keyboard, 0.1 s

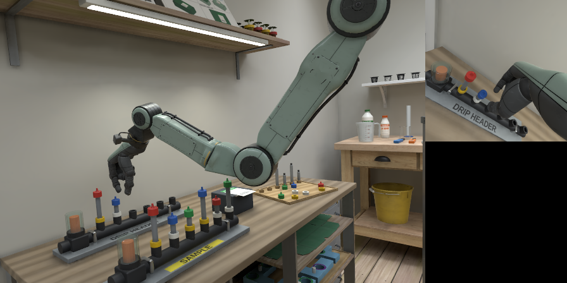R -301 225 961, -3 100 2, -76 -4 65, 15, tips 19 32 148, 21 80 150, 8 52 89, -13 48 80. Base. Camera 378, -1 10 100, 100 6 0

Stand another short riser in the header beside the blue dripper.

> d19 w14 e1 x1
